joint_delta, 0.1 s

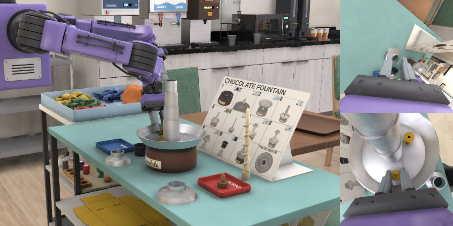R joints 75 29 83 88 -68 -130 23, 495 -193 115, -4 -50 -87, -100 7 1, 26. L joints 89 22 79 46 -31 -77 -133, 684 111 229, 9 -53 -84, 15 -83 54, 26. Torso joints 824. Base. Camera -310 -1543 537, 51 83 -23, 85 -53 0

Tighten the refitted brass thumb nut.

R527466477406609504639487 L499498501494502497499500 B500500500
